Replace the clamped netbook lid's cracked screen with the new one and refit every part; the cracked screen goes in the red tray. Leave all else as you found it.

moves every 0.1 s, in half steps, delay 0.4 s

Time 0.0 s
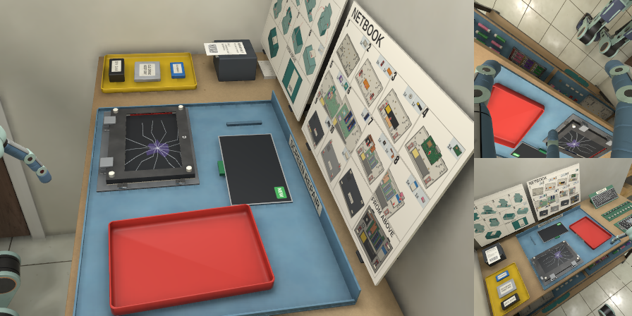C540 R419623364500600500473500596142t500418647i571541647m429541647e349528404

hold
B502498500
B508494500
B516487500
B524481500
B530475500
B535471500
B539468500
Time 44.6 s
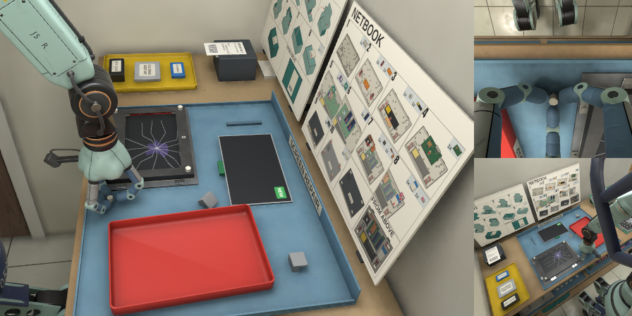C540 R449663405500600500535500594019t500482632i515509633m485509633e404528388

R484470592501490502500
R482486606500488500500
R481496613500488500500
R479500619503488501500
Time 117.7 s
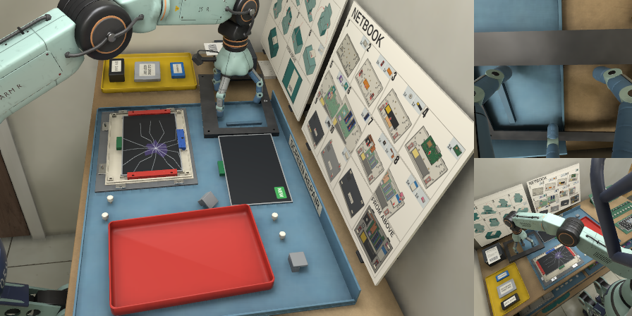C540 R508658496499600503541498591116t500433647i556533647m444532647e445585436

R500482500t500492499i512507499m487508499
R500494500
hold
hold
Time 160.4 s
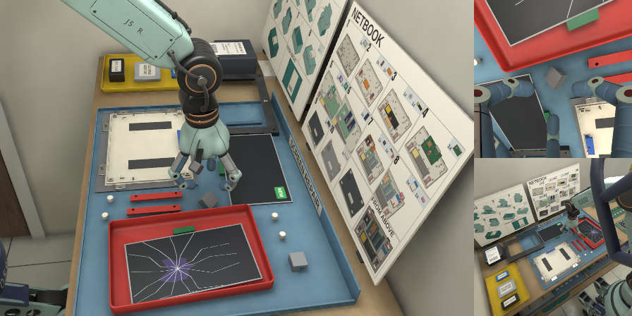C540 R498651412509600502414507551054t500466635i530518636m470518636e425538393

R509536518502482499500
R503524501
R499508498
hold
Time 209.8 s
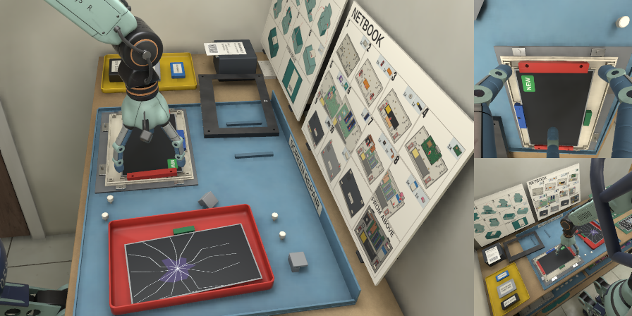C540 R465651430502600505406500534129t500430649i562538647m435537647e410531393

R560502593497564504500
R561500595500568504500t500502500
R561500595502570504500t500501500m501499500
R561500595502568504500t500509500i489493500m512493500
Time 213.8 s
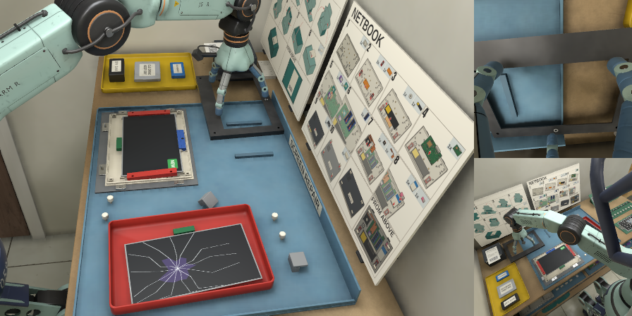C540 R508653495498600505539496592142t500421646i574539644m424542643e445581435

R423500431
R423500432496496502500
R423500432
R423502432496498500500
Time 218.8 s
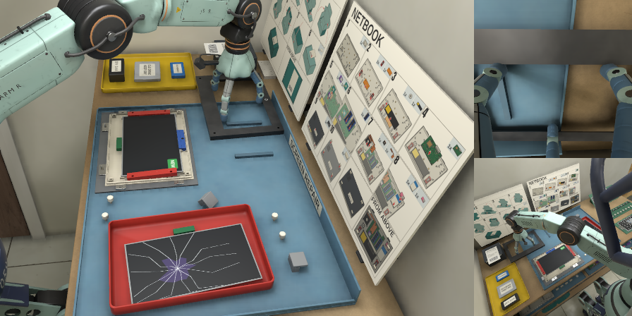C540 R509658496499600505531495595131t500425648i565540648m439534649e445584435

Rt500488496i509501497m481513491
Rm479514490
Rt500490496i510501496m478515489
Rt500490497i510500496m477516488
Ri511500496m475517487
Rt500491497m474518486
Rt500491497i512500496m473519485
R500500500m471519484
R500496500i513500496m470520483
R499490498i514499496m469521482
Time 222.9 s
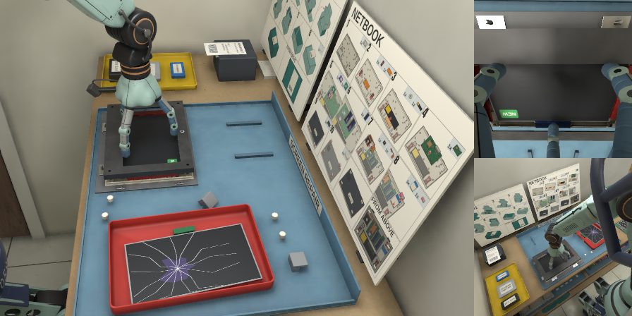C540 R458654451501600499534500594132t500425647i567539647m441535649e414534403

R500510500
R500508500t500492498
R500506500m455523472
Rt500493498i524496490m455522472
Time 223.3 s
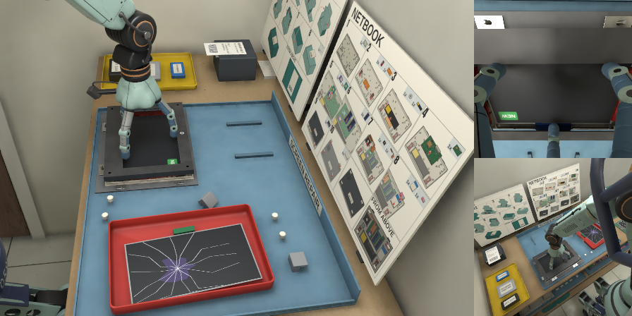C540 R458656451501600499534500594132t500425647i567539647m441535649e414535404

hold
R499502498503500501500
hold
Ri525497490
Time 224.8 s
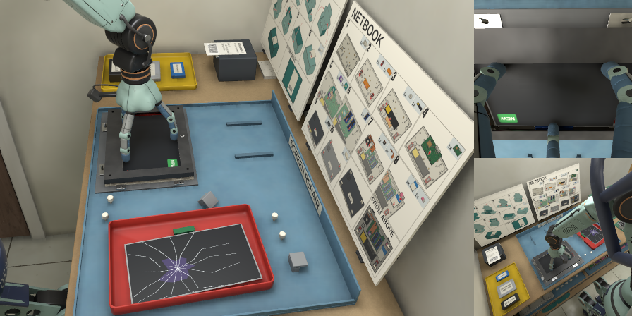C540 R458657451502600499534501594132t500424647i567538647m441535650e415535404

hold
R500504500
R500500500i527499488
R500494500
R500486500i527500488m455522471
R506480499503500501500
R516474501i527500487m455521471
R544478503
R579488507
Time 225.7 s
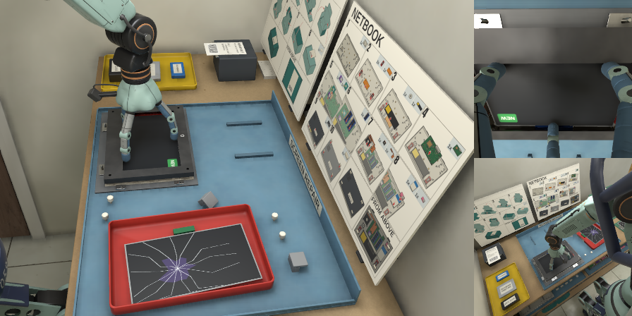C540 R458657451501600498534501594132t500424647i567538647m441534650e415535404

R602498509500502500500i528501487
R610500507
R610502507
R608502508
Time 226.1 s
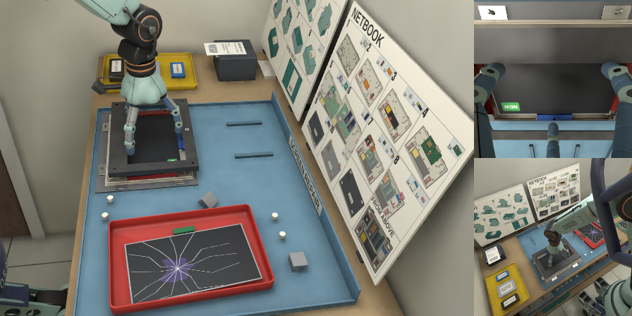C540 R462652451501600500534500594132t500424647i567538647m441534650e415535403

R608500508
R610500507
R594512506i528502486
R571530506
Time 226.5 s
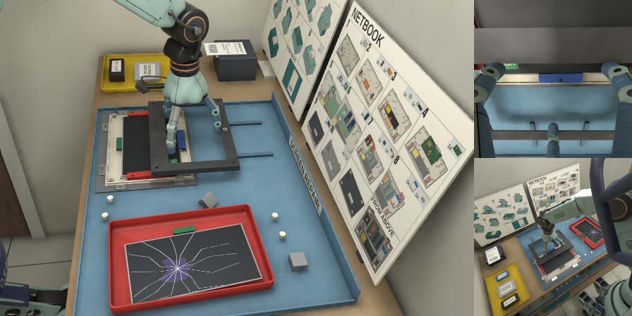C540 R482652452500600500535500594132t500424647i567538647m441535650e427543408

R544538503i529502486
R516538501
R502526499
R500512500
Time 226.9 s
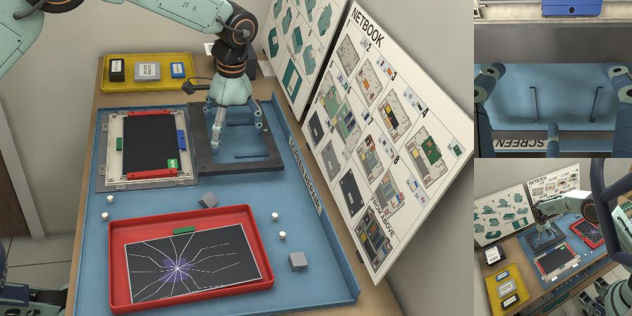C540 R506652454500600500535500594132t500424647i567538647m441535650e440556413

Ri529503485
hold
Rm454520471
Rt500511500i499495498m491503494
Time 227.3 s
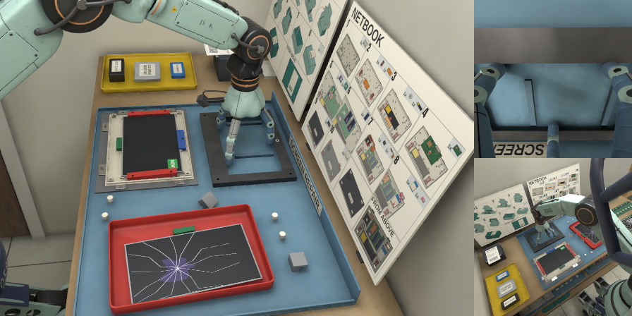C540 R514660454501600500535500594132t500424647i567538647m441535650e445562415

Ri493495499m499500496
Rt500511500i490494500m502498497
Rt500507501i485492503m511494502
Rt500530499i458477498m541477497
Rt500550490i438465480m562465480
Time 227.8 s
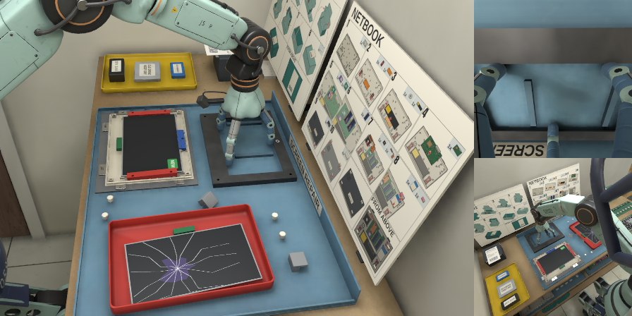C540 R514660454501600499535500594129t500428647i566538646m440535648e445563415

Rt500493498i508505498m492505498
R501500502t500480500i527516502m473515502
Rt500470499i540523506m459523506
Rt500487499m481511499
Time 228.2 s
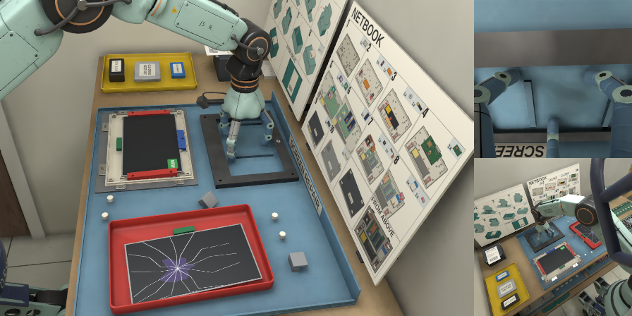C540 R514660454501600500535500594074t500451648i537521648m463521648e445562415

Rt500496500
Rt500502500i503502499
hold
hold
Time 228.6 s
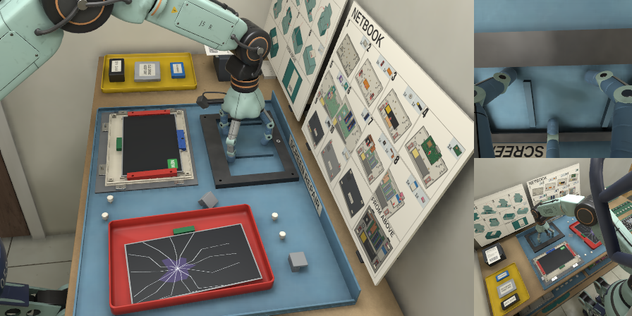C540 R514660455501600500535500594105t500436646i551529648m449529648e445562415

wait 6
R500496500
R500488500
R500480500
R500472500
R500476500
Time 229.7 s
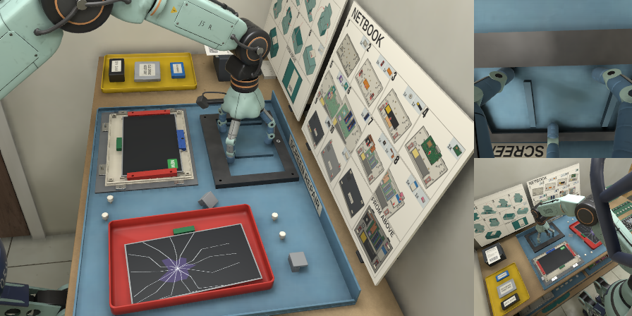C540 R514660454501600500535500594112t500436646i555532646m445532647e445562415

R500488500
hold
hold
R488490494500490500500t500495500i504502500m496502500
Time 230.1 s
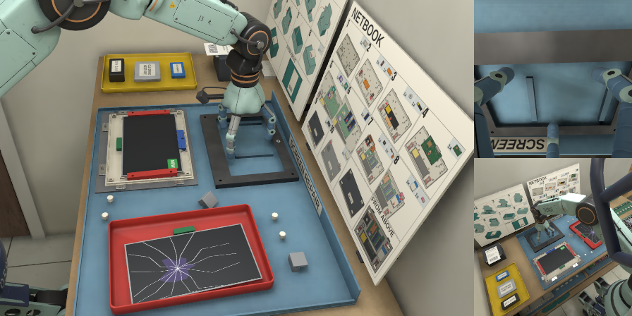C540 R514657454501600500535500594112t500436646i555532646m445532647e444561414

R471482485499474498500
R444486471500448496500i504502500m496502500
R421494460504424494500
R409496453504414494500
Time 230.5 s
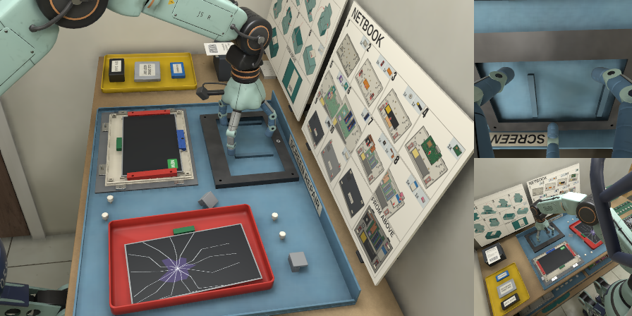C540 R514655454501600500535500594112t500436646i555532646m445532647e444560414

R403498451505410496500
R405500450505410496500
R407500449505410497500
R405498450504410500500
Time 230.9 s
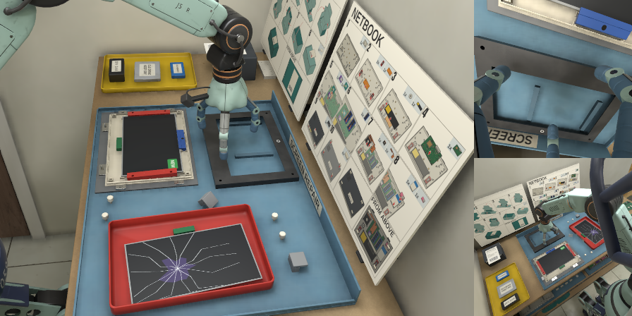C540 R503652449504600502499498600121t500431646i559534647m441534647e435549409

R412500455504416500500
R432504464504432500500
R455506475503454501500
R477506489501476502500
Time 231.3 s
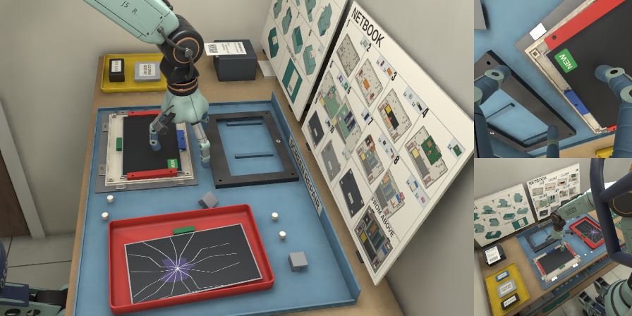C540 R482652438504599509436495577122t500431646i560534647m440534647e420536399

R492502497
R500500500
hold
R499500498
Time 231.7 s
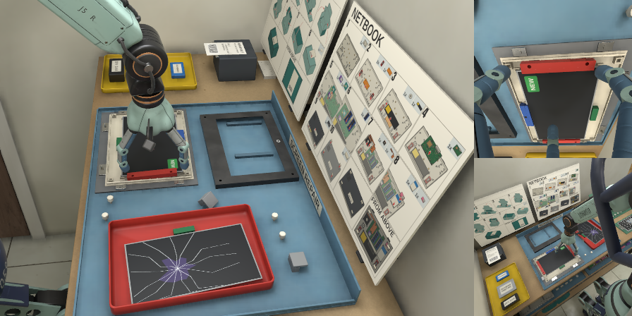C540 R466653431499599514407494537122t500431646i560534647m440534647e412531393

R493502486
R487506473
R487516477
R492524488
R496518495
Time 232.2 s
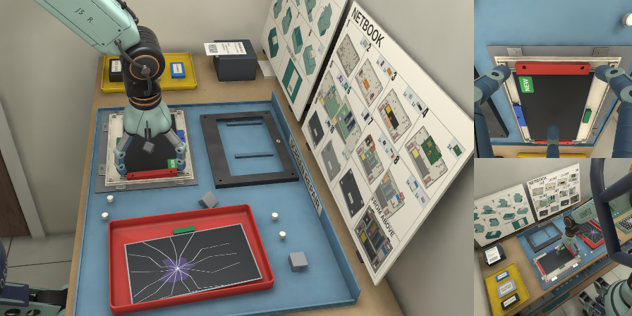C540 R465653430498599514406493534122t500431646i560534647m440534647e411531393

hold
R500500500
hold
hold
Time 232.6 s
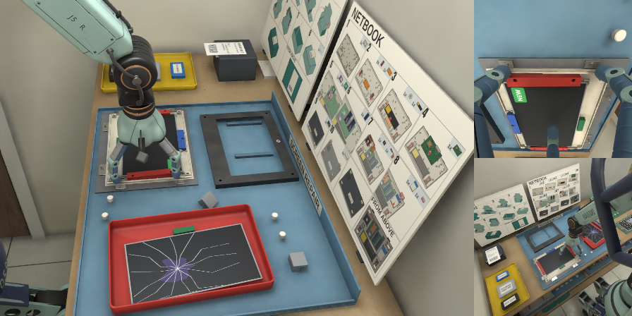C540 R463656426498599514406493534122t500431646i560534647m440534647e411531392

R499500503
R500500504
R500500504
R500500504
R498500505
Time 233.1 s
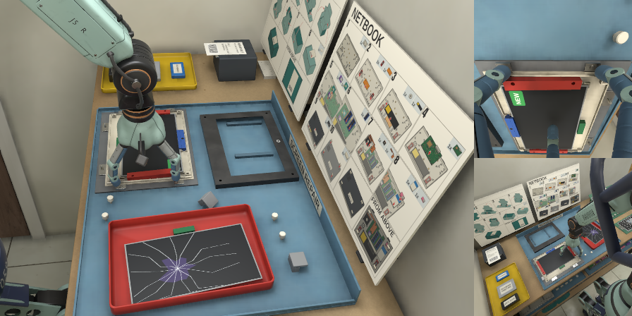C540 R463657426498599514406493534122t500431646i560534647m440534647e411531392

hold
R499500503
hold
hold
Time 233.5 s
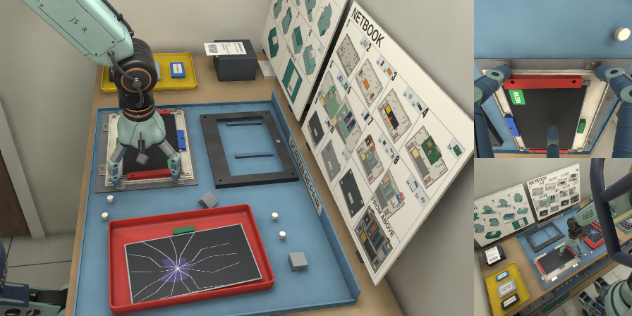C540 R463657427498599514406493534122t500431646i560534647m440534647e412531392

hold
R504480503500502500500t500507500i495498500m504498500
R512462507498510501500
R542470522496536500500i495497500m504498500
R573488541494564501500t500502501i495497501m505497501
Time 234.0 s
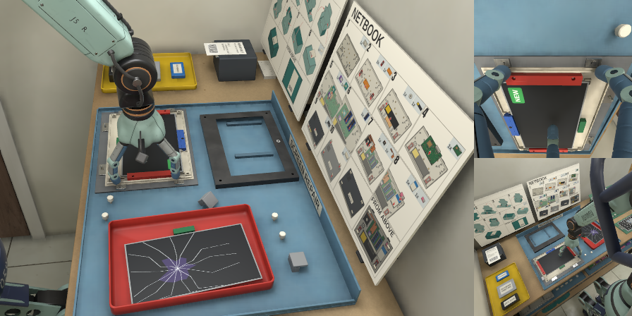C540 R462657427498599514406493534122t500431646i560534647m440534647e412531393

R590498550494578501500t500517501i476485500m525486500
R596502552494584501500t500501501i494496501m506496501
R596502552493586503500t500517499i478487497m523487497
R596502552493586503500t500491499i512507499m488507499
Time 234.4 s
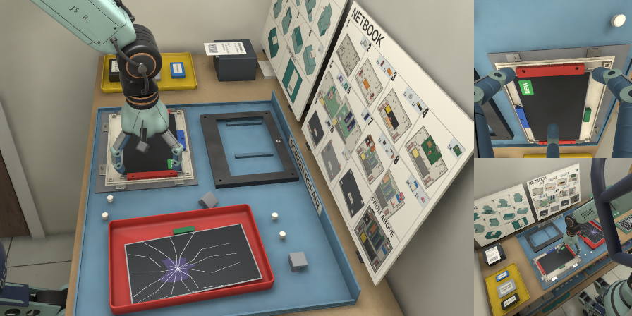C540 R466652429500599512411494545112t500437646i555532646m444532647e411531392

R596502552495584503500
R595502550495584504500
R591506547498580505500
R580514542500570504500t500499500
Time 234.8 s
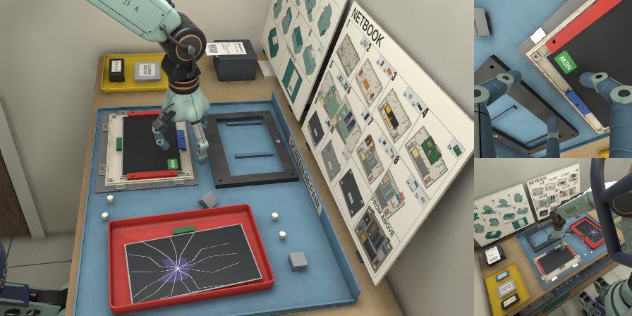C540 R484651439503600506446496584086t500445648i542524648m457525648e424539401

R548526526501542502500
R518534509500516500500
R503522501
R502508499
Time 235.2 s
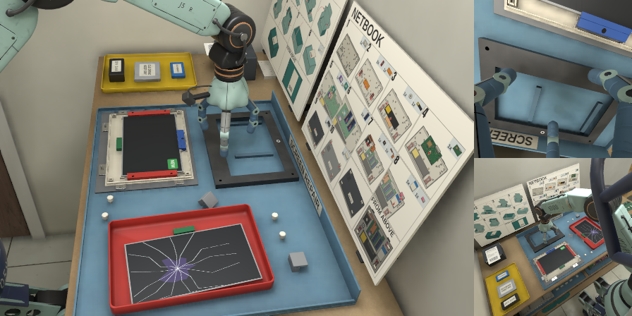C540 R507652451500600499513501599106t500438647i552530647m447531647e439554411

hold
R500500500
hold
R500506500
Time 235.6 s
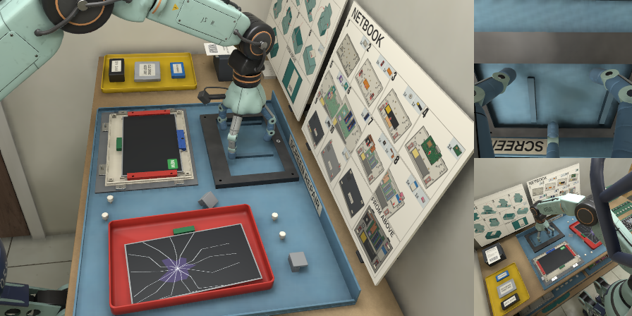C540 R514658454498600499532502595108t500438647i553530647m446531647e445563415

R502512499501500497500
R501512497
R499508498
hold
hold
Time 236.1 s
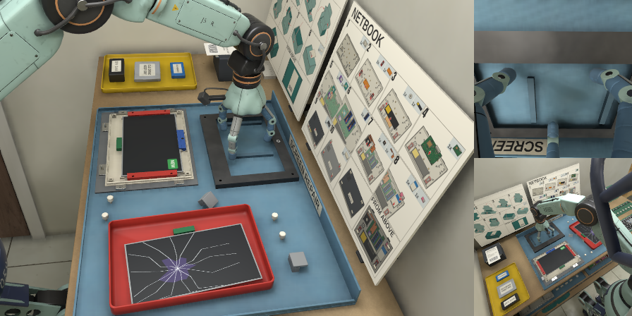C540 R514658454499600499532501595108t500438647i553530647m446531647e445563415

hold
R500502500t500489500i510506500m491505500
Rt500483500i515509500m486508500
hold
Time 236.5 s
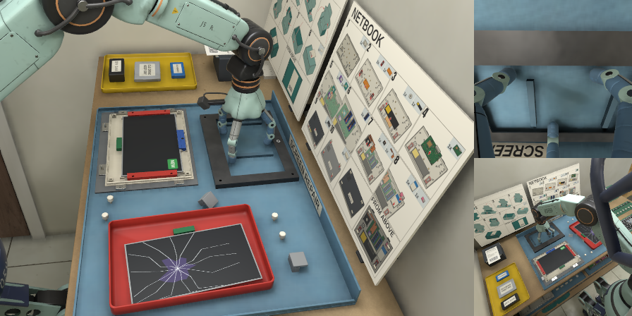C540 R514660454500600500532501595108t500438647i553530647m446531647e445563414

hold
Ri506502499m491506498
Rt500495498i506501499m489507497
Rt500494498i507501498m488508496
Rt500494497m486509495
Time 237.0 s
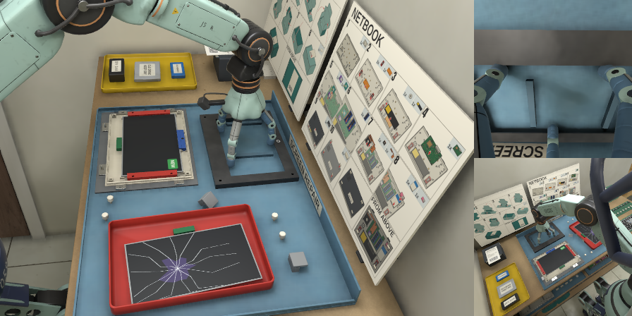C540 R514661454500600500532500595128t500427647i562537647m439535648e445563415

Rt500493497i508501497m485510494
Rt500492497i509501497m484510493
R500498500t500491497i510501497m482511492
R500494500t500490497m481512491
R500484500i511500496m479513490
R497480499i511500496m477514489
R498486501t500493498i512500496m476515488
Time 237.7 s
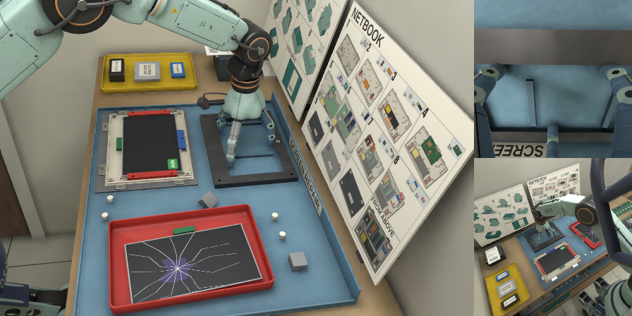C540 R514660454500600500532500595131t500425647i564539648m440535650e445562414

R500494500m474516487
Rt500494498i513500495m473517486
Ri513500495m471517485
R500496500t500494498i514500495m470518484
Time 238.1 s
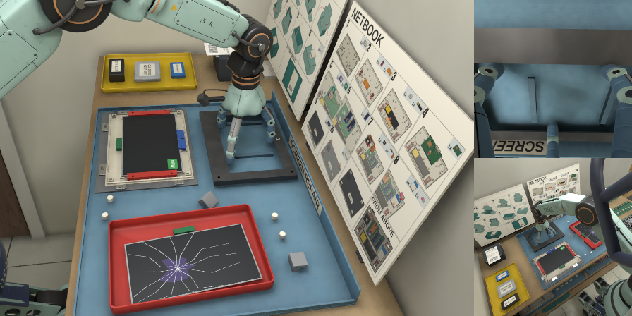C540 R514658454500600500532500595132t500423646i565540647m440534649e445561414

R496478500i514499495m468518482
R487462500i515499495m467519481
R454466497m465519480
R422482495t500494498i516498495m464520479
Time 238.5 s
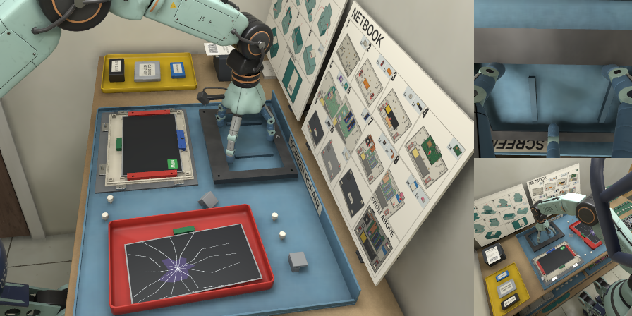C540 R514657454500600500532501595132t500424647i565540647m440535649e444561414

R407492496i517498495m463520478
R403496496i517497495m462521477
R403498496i518497494m460521475
R402498494m459521475
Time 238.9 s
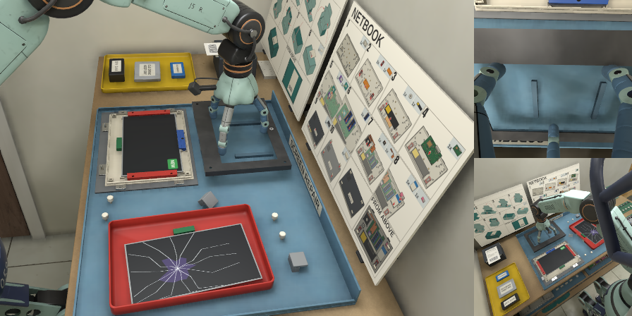C540 R507651453500600500532500595132t500424647i565541647m440536649e440556412

R404498495500502500500t500494499i519496494m459521474
R404498495i519496493m458521473
R403500496i520495493m458522472
R409502495m457521472
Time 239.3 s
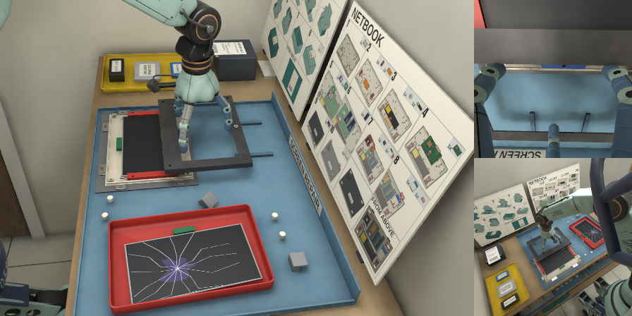C540 R486650452501600500532500595132t500424647i565541647m440536649e428544409

R436514495i521495493
R466526499t500493497i522494492
R489522501t500492497
Ri523494492
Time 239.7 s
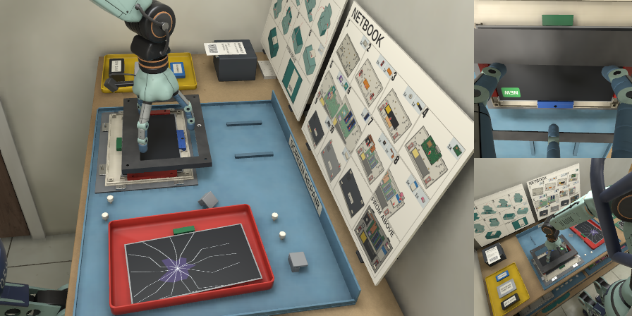C540 R465651451501600500533500594132t500425648i565542647m440536649e416536404

Rt500492497i524493491
R500498500
Rt500492497i525493491
Rt500492497
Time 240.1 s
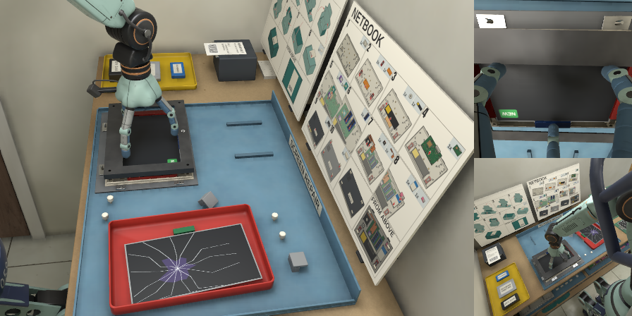C540 R458654451501600499533500594132t500424648i564541647m440536649e414534403

R500500500i525494490
R499504498i526494490m456521471
R498510496499498498500
R499512498t500493498
R497510499t500494498i526495489
R500508500
